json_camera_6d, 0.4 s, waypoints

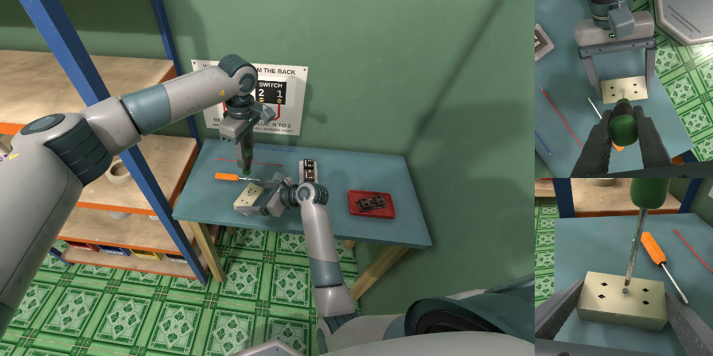R -61 66 855, -71 7 70, 49 -66 57, 109. L -65 -52 722, 0 65 76, -48 67 -57, 29. Base. Head -17 49. Camera 724, 0 -65 -76
{"right": {"position": [-0.061, 0.066, 0.855], "rotation": [-0.503, -0.746, -0.436, 0.492, -0.662, 0.566], "gripper": 0.109}, "left": {"position": [-0.065, -0.052, 0.722], "rotation": [0.877, 0.367, -0.310, -0.480, 0.667, -0.570], "gripper": 0.029}, "base": [0.000, 0.000, 0.000], "head": [-0.298, 0.860]}

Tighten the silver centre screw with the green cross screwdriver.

{"right": {"position": [-0.061, 0.067, 0.856], "rotation": [-0.504, -0.747, -0.434, 0.492, -0.661, 0.567], "gripper": 0.099}, "left": {"position": [-0.065, -0.052, 0.721], "rotation": [0.995, -0.072, 0.066, 0.098, 0.757, -0.646], "gripper": 0.019}, "base": [0.000, 0.000, 0.000], "head": [-0.298, 0.859]}
